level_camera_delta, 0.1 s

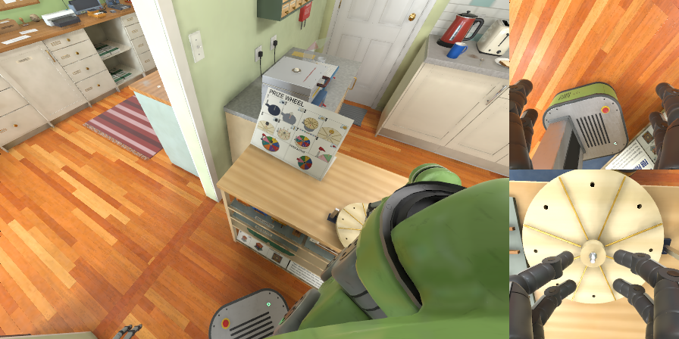R 432 643 266, 0 100 0, -89 0 46, 42, tips 18 -29 147, 18 29 147, -18 29 147, -18 -29 147. L -445 932 -94, 0 100 0, -4 0 100, 126, tips 18 74 147, 18 -74 147, -18 -74 147, -18 74 147. Base. Head -20 52. Camera 1613, 0 79 61, 100 0 0

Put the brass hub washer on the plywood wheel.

R499499500500500500499t500499500i500500501m500500500r500500500 L499501500 B499497500
